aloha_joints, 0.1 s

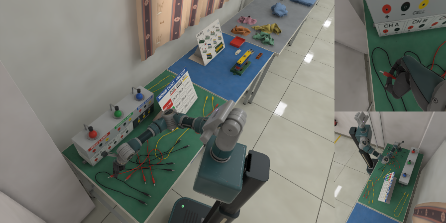R joints 58 22 -78 92 -131 76 -51, 539 80 72, -7 65 -76, 55 -61 -57, 2, tips 19 34 106, 19 57 108, 7 45 62, -10 43 56, -22 42 51. Torso joints 749. Base. Camera 135 476 1249, 19 -62 -76, -94 -35 5
[1.019, 0.385, -1.355, 1.606, -2.281, 1.328, -0.886, 0.02, 0.019, 0.034, 0.106, 0.019, 0.057, 0.108, 0.007, 0.045, 0.062, -0.010, 0.043, 0.056, -0.022, 0.042, 0.051, 0.749, 0.000, 0.000, 0.000]

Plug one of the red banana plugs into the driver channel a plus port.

[1.004, 0.370, -1.341, 1.591, -2.336, 1.359, -0.735, 0.00, 0.019, 0.038, 0.104, 0.019, 0.053, 0.105, 0.007, 0.045, 0.062, -0.011, 0.043, 0.056, -0.022, 0.042, 0.051, 0.749, 0.000, 0.000, 0.000]
